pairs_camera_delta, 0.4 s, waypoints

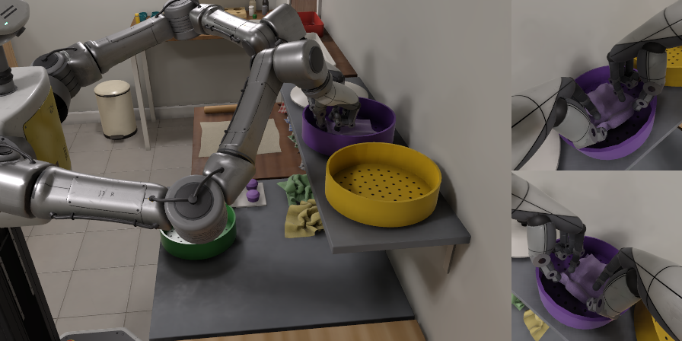R 172 -99 1130, -5 68 73, 96 -18 24, 7, tips 16 34 134, 17 67 135, 7 47 80, -11 44 71. L 166 -138 1193, 0 95 30, -99 -4 12, 7, tips 16 -34 134, 17 -68 136, 7 -47 80, -11 -43 71. Base. Camera 919, -3 -84 -54

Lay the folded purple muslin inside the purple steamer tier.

R: position x=-20 y=-44 z=-37 rotation rx=+0.1 ry=+1.0 rz=-1.5 grip=+1 thumb thumb_x=+0 thumb_y=+0 thumb_z=+1 index index_x=+0 index_y=+0 index_z=+0 middle middle_x=+0 middle_y=+0 middle_z=+0 ring ring_x=+0 ring_y=+0 ring_z=+0 | L: position x=-22 y=-50 z=-27 rotation rx=+0.4 ry=+0.9 rz=-1.5 grip=+1 thumb thumb_x=+0 thumb_y=+1 thumb_z=+1 index index_x=-1 index_y=+0 index_z=+1 middle middle_x=+0 middle_y=+0 middle_z=-1 ring ring_x=+0 ring_y=+0 ring_z=+0 | base forward=+0 left=+0 turn_left=+0.0
